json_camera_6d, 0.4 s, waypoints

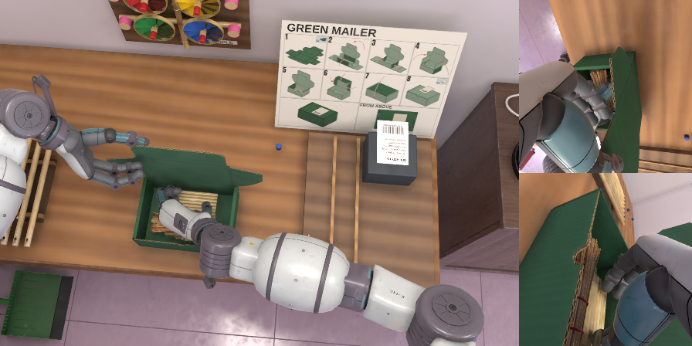R -170 74 1270, 12 -29 95, -94 -33 1, 56, tips 16 20 153, 29 96 155, 6 96 154. L -256 -35 1087, 92 1 40, 29 -71 -65, 55, tips 21 -20 153, 30 -96 155, 6 -96 154. Base. Camera 2100, 0 -32 -95
{"right": {"position": [-0.170, 0.074, 1.270], "rotation": [-0.313, 0.897, 0.312, -0.943, -0.334, 0.014], "gripper": 0.056, "thumb": [0.016, 0.020, 0.153], "index": [0.029, 0.096, 0.155], "middle": [0.006, 0.096, 0.154]}, "left": {"position": [-0.256, -0.035, 1.087], "rotation": [-0.272, -0.708, 0.651, 0.289, -0.706, -0.647], "gripper": 0.055, "thumb": [0.021, -0.020, 0.153], "index": [0.030, -0.096, 0.155], "middle": [0.006, -0.096, 0.154]}, "base": [0.000, 0.000, 0.000]}

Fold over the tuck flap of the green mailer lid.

{"right": {"position": [-0.168, 0.075, 1.280], "rotation": [-0.315, 0.899, 0.303, -0.942, -0.335, 0.012], "gripper": 0.056, "thumb": [0.030, 0.019, 0.154], "index": [0.032, 0.096, 0.155], "middle": [0.006, 0.096, 0.154]}, "left": {"position": [-0.258, -0.027, 1.090], "rotation": [-0.167, -0.877, 0.451, 0.255, -0.481, -0.839], "gripper": 0.055, "thumb": [0.021, -0.020, 0.153], "index": [0.030, -0.096, 0.155], "middle": [0.006, -0.096, 0.154]}, "base": [0.000, 0.000, 0.000]}
